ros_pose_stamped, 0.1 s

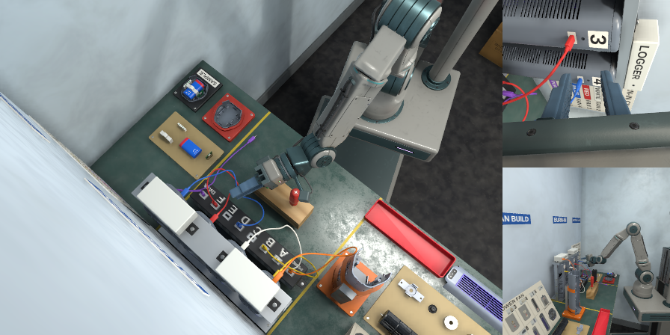R 545 -252 302, 69 -67 -26, 25 -10 96, 32. Camera 804 -52 1351, -30 -17 -94, -37 93 -5
pose: {position: {x: 0.5446, y: -0.2519, z: 0.3017}, orientation: {x: 0.713, y: 0.345, z: 0.209, w: 0.573}}
gripper: {position: 0.0320}

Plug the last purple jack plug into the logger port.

pose: {position: {x: 0.5295, y: -0.2596, z: 0.2954}, orientation: {x: 0.731, y: 0.410, z: 0.184, w: 0.514}}
